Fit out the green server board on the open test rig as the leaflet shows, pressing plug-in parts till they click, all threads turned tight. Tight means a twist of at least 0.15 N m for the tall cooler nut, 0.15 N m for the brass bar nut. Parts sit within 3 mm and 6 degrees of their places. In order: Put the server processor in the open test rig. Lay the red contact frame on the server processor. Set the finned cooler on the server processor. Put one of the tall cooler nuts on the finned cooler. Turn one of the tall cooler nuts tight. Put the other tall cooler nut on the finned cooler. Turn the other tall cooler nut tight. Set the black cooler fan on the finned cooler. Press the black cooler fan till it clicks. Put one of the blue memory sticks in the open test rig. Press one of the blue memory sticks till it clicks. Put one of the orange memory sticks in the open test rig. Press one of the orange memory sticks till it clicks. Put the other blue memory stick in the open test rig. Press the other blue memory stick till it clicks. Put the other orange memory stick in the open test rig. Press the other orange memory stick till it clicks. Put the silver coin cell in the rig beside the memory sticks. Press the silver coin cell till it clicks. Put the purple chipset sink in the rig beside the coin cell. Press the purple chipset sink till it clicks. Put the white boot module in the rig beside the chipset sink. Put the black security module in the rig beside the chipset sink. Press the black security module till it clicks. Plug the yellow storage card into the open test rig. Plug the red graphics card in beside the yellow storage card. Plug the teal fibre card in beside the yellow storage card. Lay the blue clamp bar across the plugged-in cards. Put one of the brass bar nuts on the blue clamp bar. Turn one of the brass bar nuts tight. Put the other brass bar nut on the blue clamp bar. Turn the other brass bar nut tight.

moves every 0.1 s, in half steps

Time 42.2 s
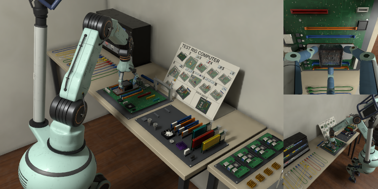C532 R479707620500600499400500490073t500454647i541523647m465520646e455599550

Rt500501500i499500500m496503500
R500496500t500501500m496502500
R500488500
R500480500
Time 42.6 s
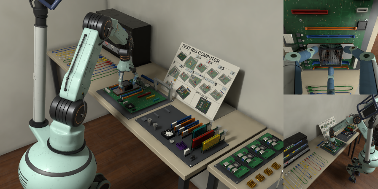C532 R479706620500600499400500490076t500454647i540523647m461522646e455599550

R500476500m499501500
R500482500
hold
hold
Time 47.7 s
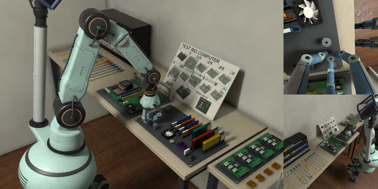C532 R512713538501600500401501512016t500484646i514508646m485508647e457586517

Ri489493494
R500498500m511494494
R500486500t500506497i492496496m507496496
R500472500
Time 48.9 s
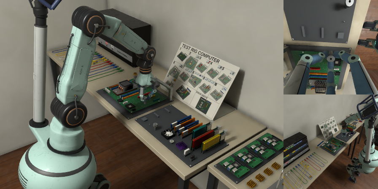C532 R506697567500600500402500481017t500484646i514508646m485508646e451585519

R479500605502464501500
R478502602502466501500
R478502602502466501500
R479500607502464501500
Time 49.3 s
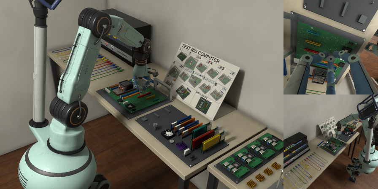C532 R501697590500600500410500456017t500484646i514508646m485508646e456589529

R477500604502464501500
R477500604502464501500
R479500605502464501500
R481502601502466501500t500507497i491494495m509494495
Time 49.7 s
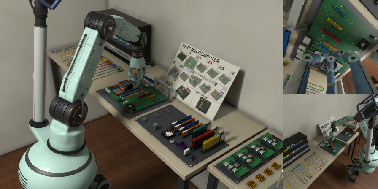C532 R496697612500600500425500433017t500484646i514508646m485508646e459596542

R480502590502470501500t500508497i490494495m510493495
R483502581502474501500t500509496i489493494m511493494
R488512561503480499500t500508496i491494495m509495495
R492524544501486498500t500507497i492495496m508496496
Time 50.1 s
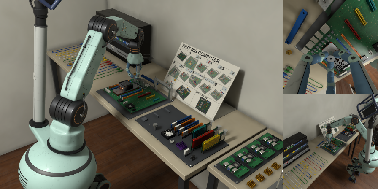C532 R492699628500600500439500421017t500484646i514508646m485508646e460603553

R496528524t500506497
R497526508
R500514500502500501500
hold
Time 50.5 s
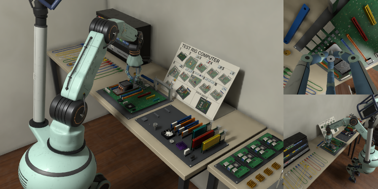C532 R492703630500600500440500420017t500484646i514508646m485508646e460606556

hold
R500500500
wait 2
R500502500
R500508500
R498510499
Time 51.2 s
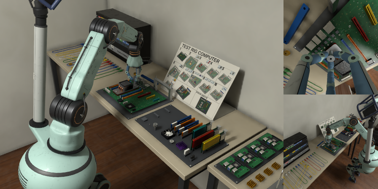C532 R492704630500600500440500420017t500484646i514508646m485508646e460607556

R498510499
R500508500
R500508500
R500508500m507495496
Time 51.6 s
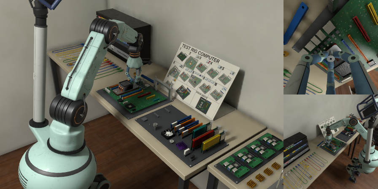C532 R492706630500600500440500420017t500484646i514508646m485508646e461607557

R500510500
R500508500
R500500500t500508497i490494495m509494496
hold
hold
Rm509494495
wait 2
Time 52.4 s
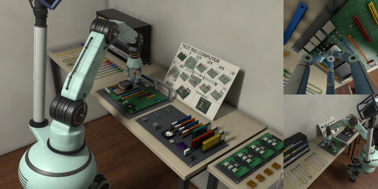C532 R492706630500600500440500420017t500484647i514508646m485508646e461607557

R500500500500506500500t500506497i492495496m507495497
R500502500500540500500
R500502500500580500500
R500502500500602500500t500507497
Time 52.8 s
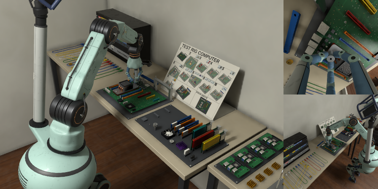C532 R492707630500600500425500434017t500484646i514508646m485508646e461607557

R500502500500606500500t500508496i490495495m509494495
R500502500500608500500t500509496i489494495m510493495
R500502500500606500500
R499502502499606502500
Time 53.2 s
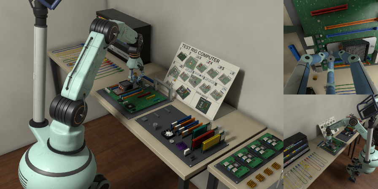C532 R492707629500600500401500516017t500484646i514508646m486508646e461607557

R499502502499608502500i489494494
R500502500500606500500
R500502500500606500500
R500502500500606500500
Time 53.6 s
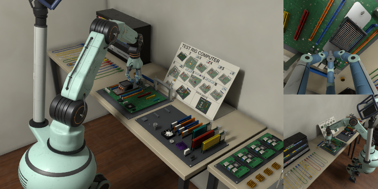C532 R492707630500600500443500582016t500484646i514507646m486508646e461607557

R500502500500606500500
R500502500500606500500
R500502500500606500500
R500502500500606500500
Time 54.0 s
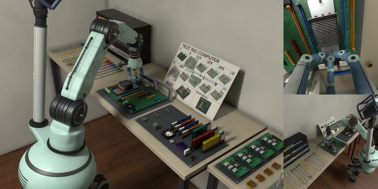C532 R492707630500600500519500598016t500484646i514508646m486508646e461607557

R500502500500604500500
R500502500500606500500
R502502501500606500500
R502502501500606500500
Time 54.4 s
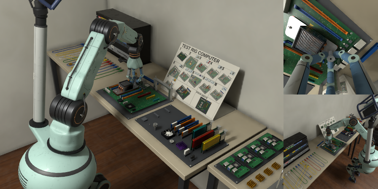C532 R492707630500600500582500557016t500484646i514508646m486508646e461607557

R500502500500608500500
R500502500500608500500
R500502500500604500500
R500502500500604500500
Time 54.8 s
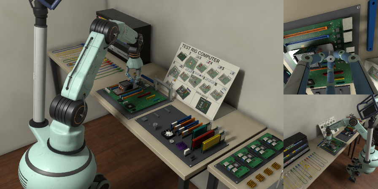C532 R492707630500600500599500490016t500484646i514507646m486508646e461608557

R500502500500606500500
R500502500500608500500
R500502500500608500500
R500502500500604500500i489495495
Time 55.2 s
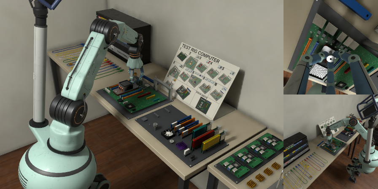C532 R492707630500600500555500416016t500484646i514508646m486508646e461608557

R500502500500606500500
R500500500500608500500
R500500500500582500500
R500502500500540500500
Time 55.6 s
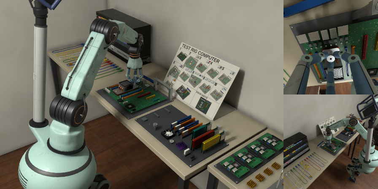C532 R492707630499600500485500401017t500484646i514508646m486508646e461607557

Rt500508497i490496496m508494496
Rt500507497i492497496m506495496
Rt500508497i491496496m507494496
R500500500500500500500t500504498i495498498m504497498
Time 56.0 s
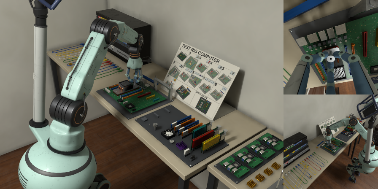C532 R492707630499600500481500402017t500484646i514508647m485508646e461607557

R500498500t500500499i500499500m501500500
R500498500500476500500t500498500i502501500m498501500
R500498500500434500500t500496500i503502500m497502500
R500498500500406500500
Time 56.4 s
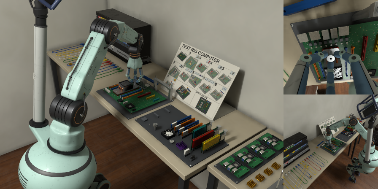C532 R492706630499600500503500400022t500482647i516509647m483509647e461607557

R500500500500396500500
R500500500500394500500
R500500500500396500500i501500500
R500500500500396500500
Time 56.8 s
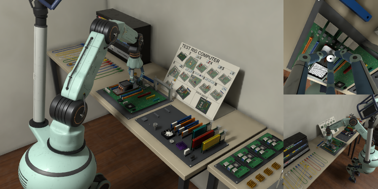C532 R492706630500600500572500431025t500479647i518510647m482510647e461607557

R500500500500396500500
R500500500500394500500
R500500500500396500500
R500500500500398500500
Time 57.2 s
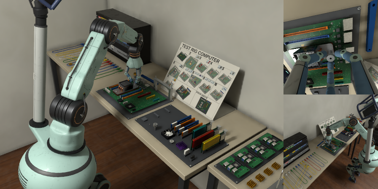C532 R492706630500600500600500492026t500479647i518510647m482510647e461607557

R500500500500396500500
R500500500500396500500
R500500500500396500500
R500500500500396500500
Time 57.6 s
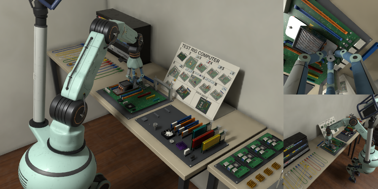C532 R492706630500600500570500571026t500479647i518510647m482510647e461607557

R500500500500394500500
R500500500500394500500
R500500500500396500500
R500500500500396500500
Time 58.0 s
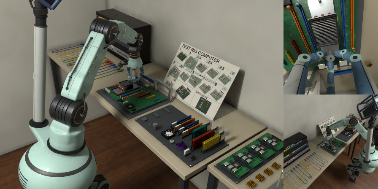C532 R492706630500600501499499600026t500479647i518510647m482510647e461607557

R500500500500394500500
R500500500500396500500
R500500500500396500500
R500500500500394500500
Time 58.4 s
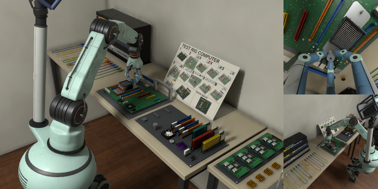C532 R492706630500600501429499570026t500479647i518510647m482510647e461607557

R500500500500396500500
R500500500500396500500
R500500500500394500500
R500500500501394498500
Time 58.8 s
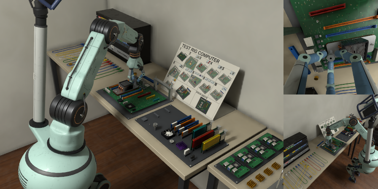C532 R492706630499600500400499500025t500479647i518510647m482510647e461607557

R500500500501394498500
R500500500500396500500
R500500500500394500500
R500500500500418500500
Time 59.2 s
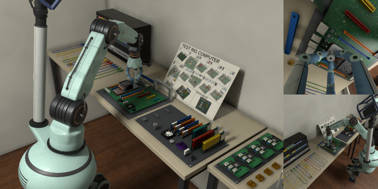C532 R492706630500600500429500429025t500479647i518510647m482510647e461607557

R500500500500460500500
hold
hold
Rt500505500i495498500m505498500
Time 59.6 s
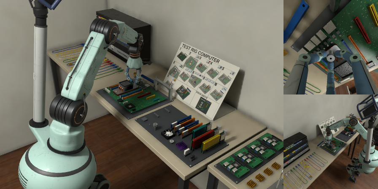C532 R492706630500600500443500418025t500480647i518510647m482510647e461607557

hold
Rt500505500i495497500m505498500
Rt500501499i498499499m501499499
R500502500t500504498i494497497m505497497
Rt500507496i490494494m510494494
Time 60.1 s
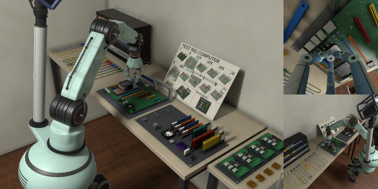C532 R492706630500600500443500418019t500483646i515509647m485509647e461607557

Rt500509496i489493494m512493494
hold
R500500500500506500500m511494495
R500500500500542500500
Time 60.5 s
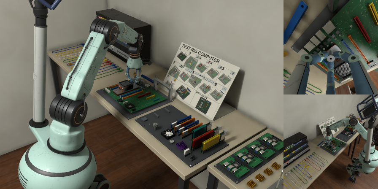C532 R492707630500600500438500422017t500484646i514508646m486508646e461607557

R500500500500582500500
R500500500500602500500
R500500500500606500500
R500500500500604500500
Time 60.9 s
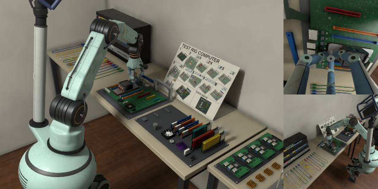C532 R492707630500600501403500475017t500484646i515507646m486509646e461607557

R500500500500604500500i488496495m509493495
R500500500500604500500
R500500500500604500500
R500500500500606500500
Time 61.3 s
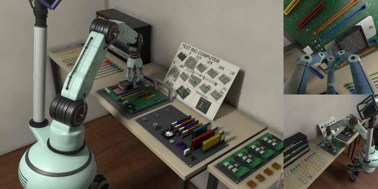C532 R492707630500600501418500558017t500484646i514508647m486508646e461607557

R500500500500606500500
R500500500499606502500
R500500500499606502500
R500500500500604500500
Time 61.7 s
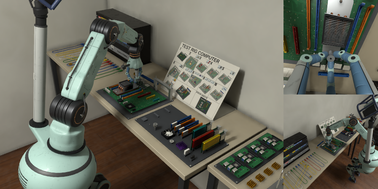C532 R492707630500600500484500599017t500484646i514508647m486508646e461607557

R500498500500606500500
R500498500500604500500
R500500500500606500500
R500500500500606500500
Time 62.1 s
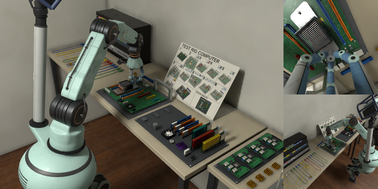C532 R492707630500600500550500587017t500484646i514508647m486508646e461607557

R500500500500604500500
R500500500500604500500
R500498500500604500500
R500498500500606500500i488495494m509492495
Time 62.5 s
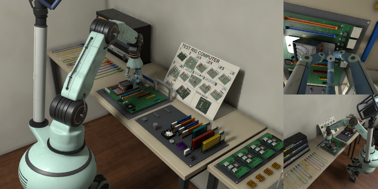C532 R492706630500600500598500518017t500484646i514508647m486508646e461607557

R500500500500606500500
R500500500500606500500
R500498500500604500500
R500498500500606500500
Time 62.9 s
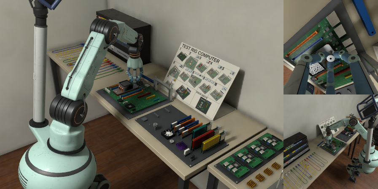C532 R492707630500600500582500442017t500484646i514508646m486508646e461607557

R500500500500604500500
R500500500500604500500
R500498500500604500500
R500498500500604500500
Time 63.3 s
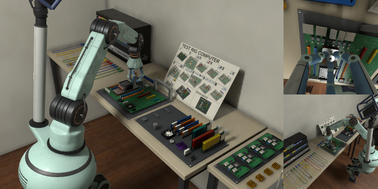C532 R492707630499600500517500402017t500484646i514508646m485508646e461607557

R500500500500598500500
R500498500500560500500
R500498500500522500500
hold
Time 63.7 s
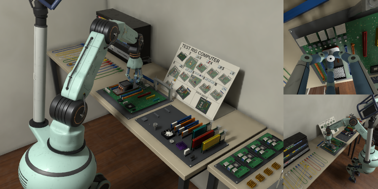C532 R492707630499600500480500402017t500484646i514508646m485508646e461607557

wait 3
Rt500504498i494497497m505497497
Rt500499500i500499500m501500500
Rt500498500i502501500m498501500
Rt500497500i503502500m497501500
hold
hold
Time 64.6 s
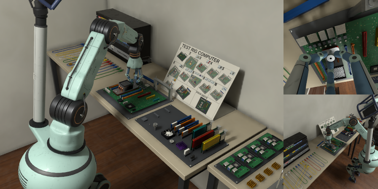C532 R492706630499600500481500402024t500480646i517510647m482509647e461607557

Rt500499500i501501500m499501500
hold
R500500500500476500500
R500500500500436500500t500499500i501500500
R500500500500406500500
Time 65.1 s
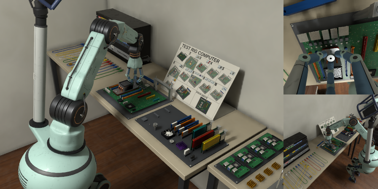C532 R492706630499600500503500400025t500480646i518511647m482510647e461607557

R500500500500396500500
R500500500500394500500
R500500500500396500500
R500500500500396500500
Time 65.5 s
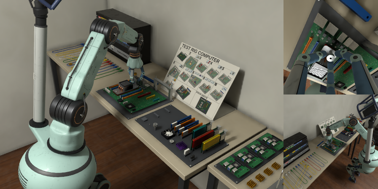C532 R492706630500600500572500431026t500479646i518510647m482510647e461607557

R500500500500398500500
R500500500500394500500
R500500500500394500500
R500500500500394500500
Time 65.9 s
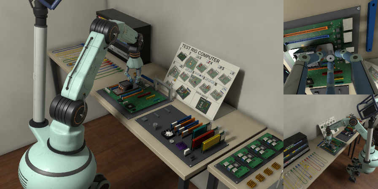C532 R492706630500600500600500492026t500479646i518510647m482510647e461607557

R500500500500396500500
R500500500500396500500
R500500500500394500500
R500500500500396500500
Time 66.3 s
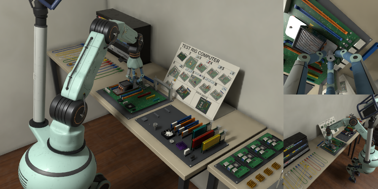C532 R492706630500600500569500572026t500479646i518510647m482510647e461607557

R500500500500396500500
R500500500500396500500
R500500500500396500500
R500500500500396500500
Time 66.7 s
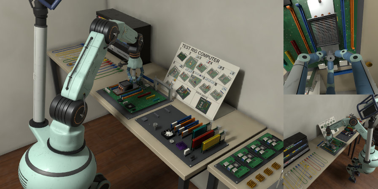C532 R492706630500600501500499600026t500479646i518510647m482510647e461607557

R500500500500394500500
R500500500500394500500
R500500500500396500500
R500500500500396500500
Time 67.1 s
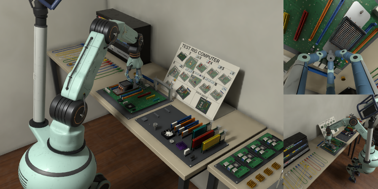C532 R492706630500600501429499570026t500479646i518510647m482510647e461607557

R500500500500396500500
R500500500500394500500
R500500500500396500500
R500500500500396500500
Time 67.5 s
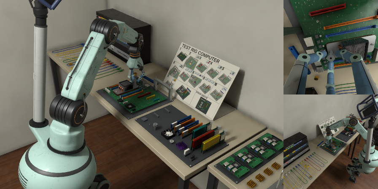C532 R492706630499600500400499500026t500479646i518510647m482510647e461607557

R500500500501394498500
R500500500501394498500
R498500499500396500500
R500500500500420500500
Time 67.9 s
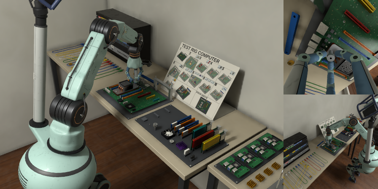C532 R492706630500600500429500429026t500479646i518510647m482510647e461607557

R500500500500460500500
hold
hold
Rt500504500i496498500m505498500
